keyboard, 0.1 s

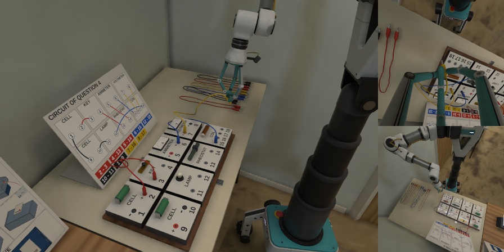R 157 548 920, -14 98 -14, -46 -19 -87, 14, tips 0 -1 198, 15 12 198, 18 -10 178. Base. Camera 711, 0 60 80, 100 0 0

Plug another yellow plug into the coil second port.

> a5 s11 k1 q1 j4 x13
